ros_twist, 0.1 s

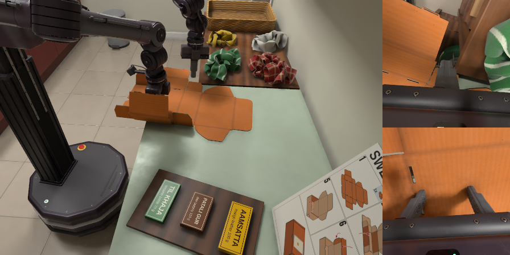R 502 -46 15, 0 0 -100, 0 100 0, 75. L 588 197 25, -1 -20 -98, 95 30 -7, 0. Base. Camera 753 -792 641, -12 72 -68, 98 18 1

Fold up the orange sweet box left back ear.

right_twist: {linear: {x: 0.000, y: 0.000, z: 0.000}, angular: {x: 0.00, y: 0.00, z: 0.00}}
right_gripper: {position: 0.075}
left_twist: {linear: {x: 0.000, y: 0.000, z: 0.000}, angular: {x: 0.00, y: 0.00, z: 0.00}}
left_gripper: {position: 0.000}
cmd_vel: {linear: {x: 0.000, y: 0.000}, angular: {z: 0.00}}
